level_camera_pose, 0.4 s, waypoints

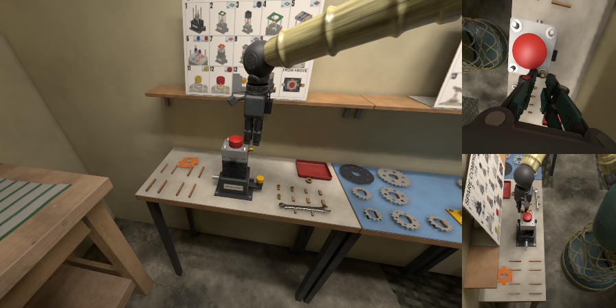R 72 289 512, -1 100 0, 28 0 96, 19. Camera 509, 0 57 82, 100 0 0
R518572378499600500528500596019

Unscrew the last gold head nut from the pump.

R518572378499600500517500598002
